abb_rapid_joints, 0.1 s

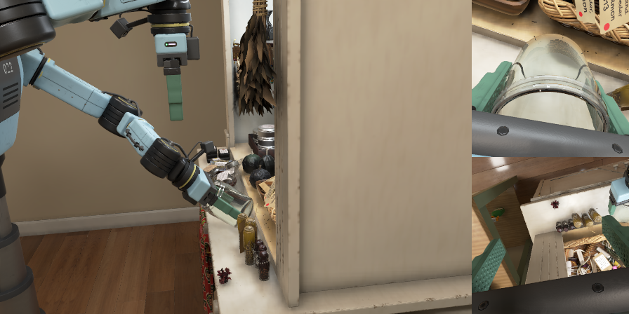R joints 108 42 -92 99 -75 98 -122, 445 -197 338, 0 0 -100, 0 100 0, 110. L joints 53 11 -83 83 6 -78 -95, 550 19 45, 74 9 -67, 11 -99 -1, 83. Torso joints 359. Camera 460 -959 485, 11 95 -31, 99 -12 -4
T_ROB_R: MoveAbsJ [108.4,41.8,-91.8,99.3,-74.6,98.0,-121.5], vmax, fine, tool0;
T_ROB_R: g_MoveTo 110.0;
T_ROB_L: MoveAbsJ [53.4,11.1,-83.2,83.4,6.2,-78.4,-94.9], vmax, fine, tool0;
T_ROB_L: g_MoveTo 83.5;
Set_torso [359.0];

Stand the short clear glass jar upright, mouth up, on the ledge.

T_ROB_R: MoveAbsJ [108.4,41.9,-91.8,99.4,-74.6,98.0,-121.5], vmax, fine, tool0;
T_ROB_L: MoveAbsJ [55.0,10.5,-79.4,81.3,16.9,-79.4,-100.6], vmax, fine, tool0;
T_ROB_L: g_MoveTo 73.5;
